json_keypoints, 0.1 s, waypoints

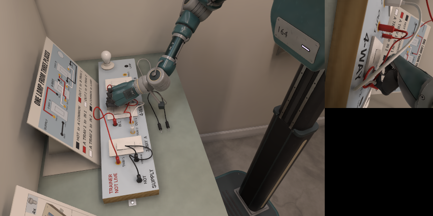R 494 -376 52, 40 -75 -52, 89 46 1, 0, tips 17 36 106, 18 56 109, 7 45 63, -10 43 56, -22 42 51. Base. Camera 609 394 787, -28 -63 -72, -92 39 1
{"arm": {"points": [446.8, -285.3, 115.0, 485.5, -380.4, 52.0, 503.2, -371.1, 52.1], "thumb": [17.2, 36.3, 106.1], "index": [18.4, 56.4, 108.9], "middle": [6.7, 45.0, 62.9], "ring": [-10.0, 42.6, 56.0], "little": [-22.0, 41.9, 51.1]}, "base": [0.0, 0.0, 0.000]}

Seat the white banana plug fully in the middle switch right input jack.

{"arm": {"points": [447.7, -284.3, 118.3, 486.4, -380.1, 56.4, 504.4, -370.8, 56.5], "thumb": [19.2, 45.8, 100.5], "index": [21.4, 44.0, 101.9], "middle": [6.8, 45.0, 62.9], "ring": [-9.6, 41.4, 56.7], "little": [-21.2, 41.0, 51.1]}, "base": [-0.4, 0.3, -0.001]}
